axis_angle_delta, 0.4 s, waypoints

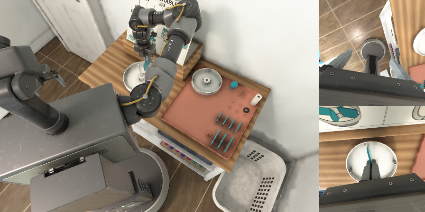R 491 -370 142, 0 0 -100, -72 -69 0, 3. L 372 111 312, 0 0 -100, 0 -100 0, 110. Base. Camera -242 -226 1003, 44 -11 -89, -35 -93 -6

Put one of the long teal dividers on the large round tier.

right position: 1.2 0.9 -2.2; rotation: 0.48 -0.79 -0.38 0.5; gripper: 0.0
left position: -0.1 -0.1 0.0
base: 0.1 0.0 -0.1
